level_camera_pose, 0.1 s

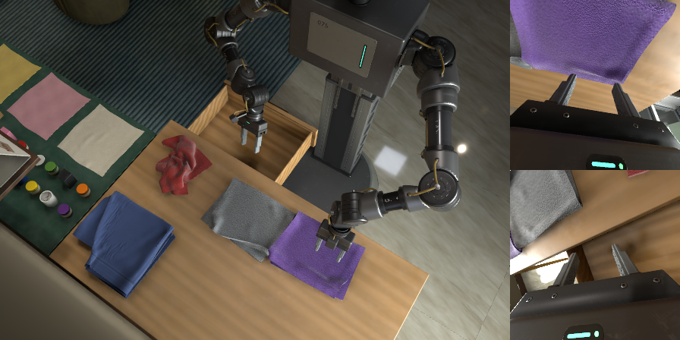R -61 1615 931, -12 87 -48, -70 27 66, 62. L 201 1564 492, -16 94 -29, 87 0 -49, 67. Base. Camera 2482, -2 89 46, 100 3 0
R485904483488587452430527566062 L550891373484594471587500451067 B500500500

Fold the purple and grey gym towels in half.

R484904475488589456428523566065 L549893374484595472587500451067
